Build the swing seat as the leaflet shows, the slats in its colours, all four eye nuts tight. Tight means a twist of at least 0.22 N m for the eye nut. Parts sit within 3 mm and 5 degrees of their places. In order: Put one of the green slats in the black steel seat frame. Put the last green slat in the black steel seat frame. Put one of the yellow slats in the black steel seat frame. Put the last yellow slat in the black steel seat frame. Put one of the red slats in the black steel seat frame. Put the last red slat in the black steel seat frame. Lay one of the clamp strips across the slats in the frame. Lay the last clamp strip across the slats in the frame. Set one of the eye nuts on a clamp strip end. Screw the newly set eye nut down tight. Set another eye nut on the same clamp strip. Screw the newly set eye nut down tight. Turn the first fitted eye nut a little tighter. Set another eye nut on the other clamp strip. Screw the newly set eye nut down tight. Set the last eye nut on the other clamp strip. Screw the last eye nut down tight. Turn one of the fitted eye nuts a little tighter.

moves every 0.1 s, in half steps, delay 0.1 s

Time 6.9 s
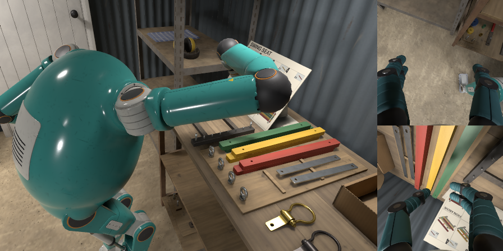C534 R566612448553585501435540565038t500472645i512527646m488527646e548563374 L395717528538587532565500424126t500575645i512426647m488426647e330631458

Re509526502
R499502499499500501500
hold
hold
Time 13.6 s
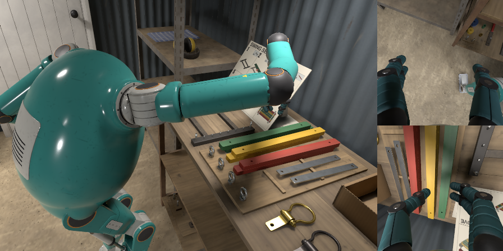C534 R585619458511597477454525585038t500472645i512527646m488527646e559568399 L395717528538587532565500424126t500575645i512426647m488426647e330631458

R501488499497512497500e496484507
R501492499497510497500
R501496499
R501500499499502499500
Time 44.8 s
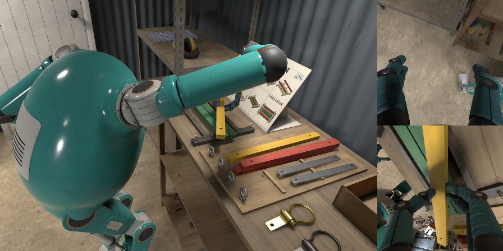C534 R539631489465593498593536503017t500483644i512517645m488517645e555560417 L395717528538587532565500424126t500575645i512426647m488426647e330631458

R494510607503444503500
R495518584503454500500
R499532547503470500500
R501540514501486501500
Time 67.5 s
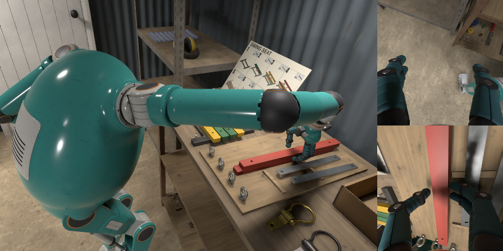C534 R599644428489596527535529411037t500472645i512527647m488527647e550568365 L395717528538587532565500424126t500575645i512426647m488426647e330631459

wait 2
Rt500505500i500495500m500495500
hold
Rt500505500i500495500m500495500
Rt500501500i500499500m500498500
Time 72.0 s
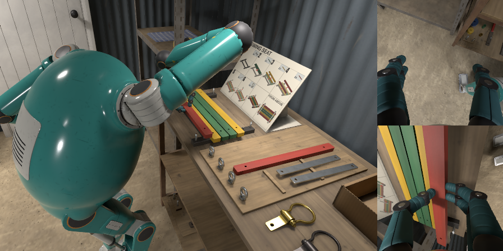C534 R503638490535592517416539463017t500483644i512517645m488517645e540552443 L395717528538587532565500424126t500575645i512426647m488426647e330631458

hold
hold
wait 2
R500502500
R503506500499502499500
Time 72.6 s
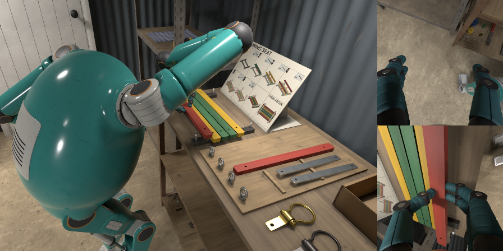C534 R503639490535592517416539463017t500483644i512517645m488517645e540552443 L395717528538587532565500424126t500575645i512426647m488426647e330631458

R503510500496502499500
R501510501
R501510501499500499500
R501510501499500499500
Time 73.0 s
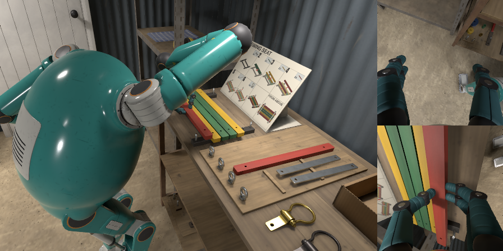C534 R503641490536592515416539463017t500483644i512517645m488517645e540554445 L395717528538587532565500424126t500575645i512426647m488426647e330631458

R500510500
R500508500
R501508499
R501508499
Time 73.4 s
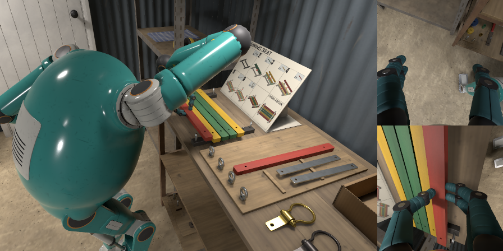C534 R504643490536592514416539462017t500483644i512517645m488517645e540555446 L395717528538587532565500424126t500575645i512426647m488426647e330631458

R500508500
R500508500e496500504
R500510500e495500506
R500510500
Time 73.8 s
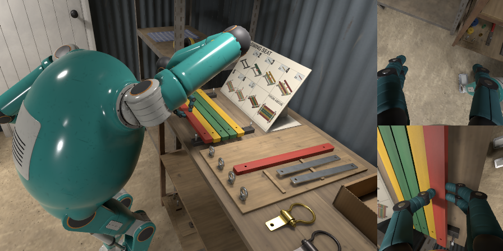C534 R503645490536592514416539462017t500483644i512517645m488517645e539556447 L395717528538587532565500424126t500575645i512426647m488426647e330631458

R501510499
R501508499
R501510499
R501510499
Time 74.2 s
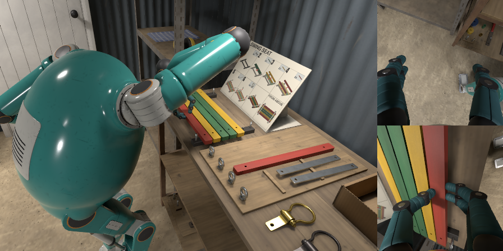C534 R503646490536592514416539462017t500483644i512517645m488517645e539557447 L395717528538587532565500424126t500575645i512426647m488426647e330631458

R500500500
hold
hold
hold
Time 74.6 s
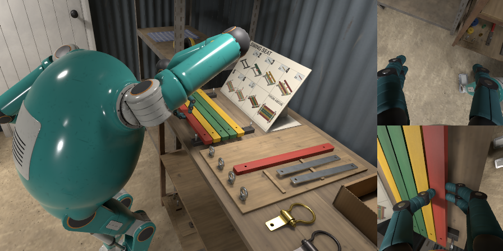C534 R503646490536592514416539462017t500482644i512517645m488517645e539557448 L395717528538587532565500424126t500575645i512426647m488426647e330631459

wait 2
R501500499t500527485i500479491m500479491
Rt500515493i500489496m500489496
Rt500499500i500501500m500501500
Rt500494502i500506502m500506502
R503500500t500493502i500506502m500506502
Rt500492502i500506501m500506501
Rt500494501i500502500m500502500
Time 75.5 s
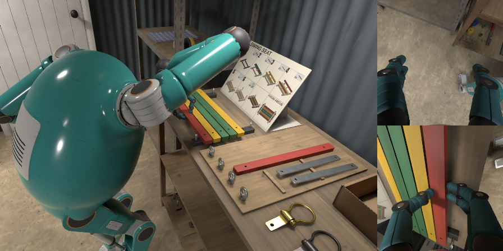C534 R503646489536592514416539462026t500479645i512522647m488522647e540557447 L395717528538587532565500424126t500575645i512426647m488426647e330631458

Rt500493502
R501500501i500499500m500499500
R501498501t500493502
R503494503t500493502
R503488503t500493501
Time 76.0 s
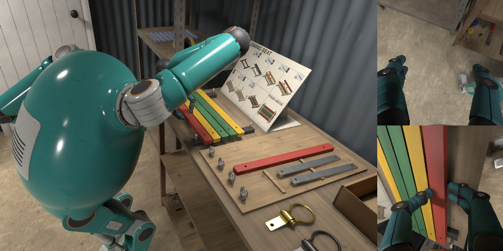C534 R504646490536592514416539462032t500474646i512523647m488523647e540556447 L395717528538587532565500424126t500575645i512426647m488426647e330631458

R505466497500498500500t500500499
R514434491500494500500t500503499
R538428472500482497500t500504499
R575456446498464496500e551474374
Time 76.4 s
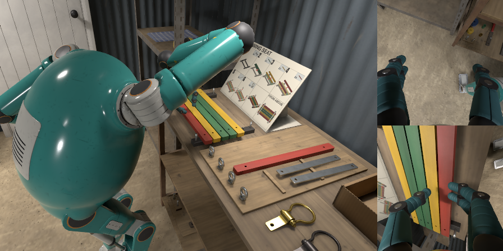C534 R508634487536592516419539457032t500474646i512523647m488523647e543550437 L395717528538587532565500424126t500575645i512426647m488426647e330631459

R601480429500454494500e562498333
R606488423500450494500e551516310
R607490421498450493500e526520299
R603490423498452493500e495518303
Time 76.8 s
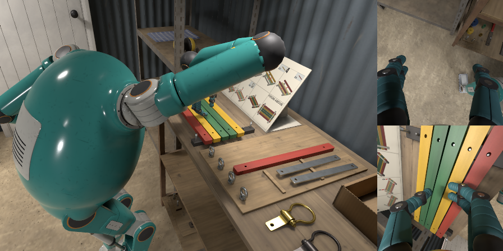C534 R530631472530591529441541431030t500476645i512523647m488523647e553552397 L395717528538587532565500424126t500575645i512426647m488426647e330631459

R600490426497452495500e476532316
R595492429498454496500e462546341
R594496431497456497500
R592496432492456501500
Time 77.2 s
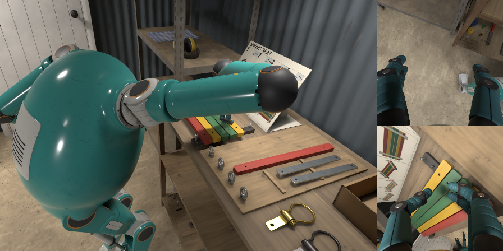C534 R550629457521590537469542415030t500476645i512523647m488523647e545561362 L395717528538587532565500424126t500575645i512426647m488426647e330631459

R591498434487458502500
R595498432487456502500
R598500429486454504500
R601500429488454505500
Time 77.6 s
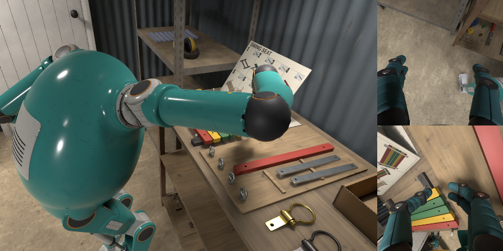C534 R571628442506594534497534406030t500476645i512523647m488523647e541565353 L395717528538587532565500424126t500575645i512426647m488426647e330631459

R603500429488452505500
R594506434486454504500
R580512443487458502500
R553526461492470501500e520492534
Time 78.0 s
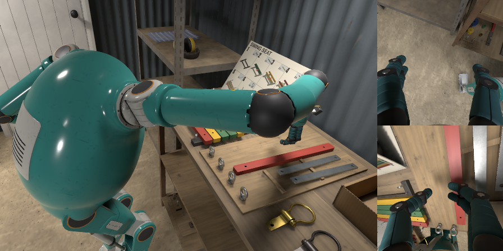C534 R591630428492596525527526408030t500476645i512523647m488523647e545564359 L395717528538587532565500424126t500575645i512426647m488426647e330631458

R523542483496482499500
R505534497499490499500
hold
hold
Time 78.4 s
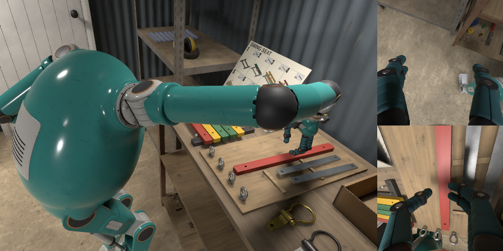C534 R594636426490597523536525410030t500476645i512523647m488523647e547564362 L395717528538587532565500424126t500575645i512426647m488426647e330631458

hold
hold
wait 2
R501524501501500499500t500496500i500504500m500504500
R501544501504502498500
